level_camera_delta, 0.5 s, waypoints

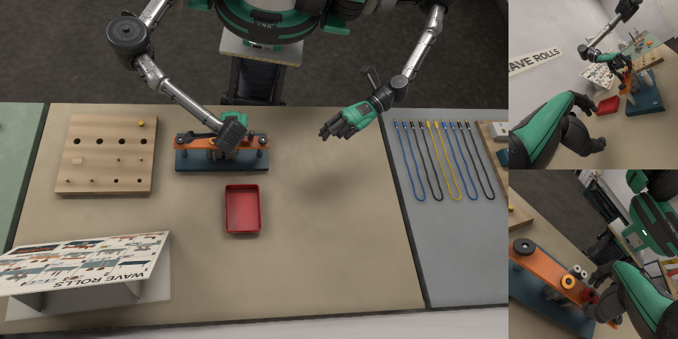R 2 780 444, 12 99 2, -6 -1 100, 35, tips 15 22 124, 24 72 125, 7 72 126, -10 41 63, -22 40 56. L 299 749 454, -42 87 -27, 74 50 46, 50, tips 15 -14 124, 24 -79 126, 6 -79 126, -10 -41 66, -22 -39 59. Base. Camera 924, 9 91 40, 100 -9 0

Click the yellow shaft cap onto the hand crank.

R457458515500528502497t500502500i500500500m500498499r500500503l500500502 L500500500500500500501t500500500i500499500r500500500l500500500 B500500500
